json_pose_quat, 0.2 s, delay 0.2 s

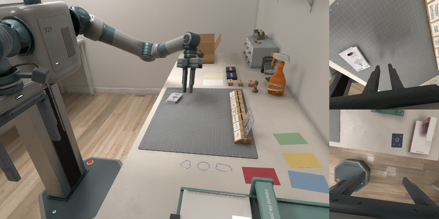R 366 -506 242, 0 0 -100, 0 -100 0, 128. L 628 217 81, -5 -39 -92, 89 -43 13, 28. Base. Camera 773 -828 564, -22 84 -49, 97 22 -7
{"right": {"position": [0.366, -0.506, 0.242], "rotation": [0.002, -1.000, 0.000, 0.001], "gripper": 0.128}, "left": {"position": [0.628, 0.217, 0.081], "rotation": [0.157, 0.835, 0.512, -0.126], "gripper": 0.028}, "base": [0.000, 0.000, 0.000]}

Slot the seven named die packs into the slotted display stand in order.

{"right": {"rotation": [0.001, -1.000, 0.000, 0.001]}, "left": {"position": [0.563, 0.288, 0.046], "rotation": [0.181, 0.758, 0.583, -0.233]}}
